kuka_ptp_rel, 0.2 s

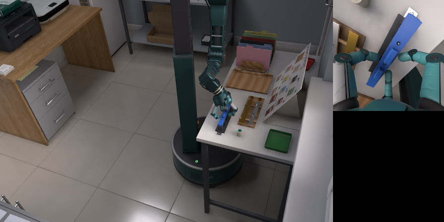R joints 105 1 105 45 -97 106, 86 -324 801, 8 -3 -100, -93 37 -9, 48, tips 0 -33 137, 29 16 136, -27 16 136. Torso joints 695. Base. Camera -30 -1585 1986, -11 74 -67, 99 5 -11

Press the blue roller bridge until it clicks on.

PTP_REL {A1 -0.79, A2 0.33, A3 1.29, A4 -1.08, A5 -1.00, A6 1.62}
GRIP(47.8)
